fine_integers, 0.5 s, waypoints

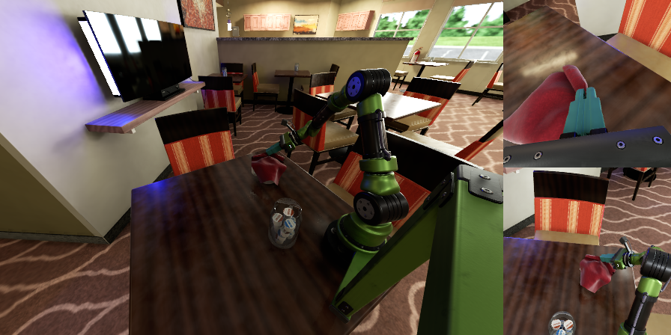R 463 -128 950, 63 52 -58, 64 -77 0, 2. Camera 40 437 1385, 55 -57 -61, -72 -69 0
46338,-12780,94960,-23866,-8708,-12396,213

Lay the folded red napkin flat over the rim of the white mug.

46887,-13204,94765,-23871,-8700,-12394,3
